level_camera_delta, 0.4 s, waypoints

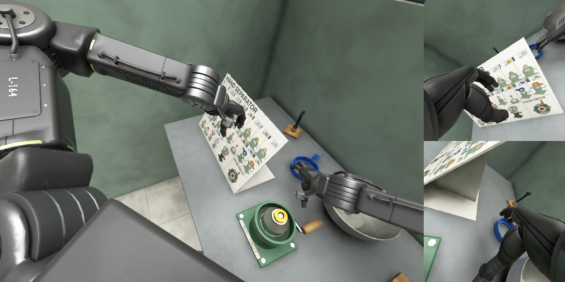R 290 542 248, 0 100 0, 9 0 100, 81, tips 13 -29 92, 18 107 93, 4 110 92, -10 107 91, -25 103 73. L 58 372 354, 0 100 0, -75 0 -66, 46, tips 13 -10 104, 20 -69 106, 5 -69 105, -8 -34 55, -18 -32 50. Base. Head 28 50. Camera 1415, 0 77 64, 100 0 0

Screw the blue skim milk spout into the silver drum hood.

R562543574500493500500t500503502i500498502m500498501r500500500l500500500 L500500500t500500500i500500499m500500500r500500499l500500499 B500500500
